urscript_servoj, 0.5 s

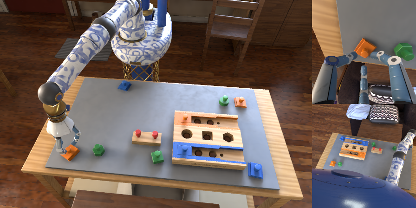R joints 4 76 -32 32 33 67 -89, 740 -151 76, 16 -5 -99, 37 93 2, 38, tips 0 -27 147, 23 13 147, -23 13 146. Torso joints 538. Base. Camera 1153 239 843, -65 -6 -76, -10 99 1
servoj([0.0703, 1.3241, -0.5548, 0.5669, 0.5702, 1.1624, -1.5560])
rq_move(188)
set_thumb([0.000, -0.027, 0.147])
set_index([0.023, 0.013, 0.147])
set_middle([-0.023, 0.013, 0.146])
set_torso([0.538])
set_base([0.000, 0.000, 0.0000])

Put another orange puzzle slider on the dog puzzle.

servoj([0.0655, 1.3143, -0.5425, 0.6031, 0.5694, 1.1279, -1.6103])
rq_move(187)
set_index([0.023, 0.013, 0.146])
set_middle([-0.024, 0.013, 0.146])
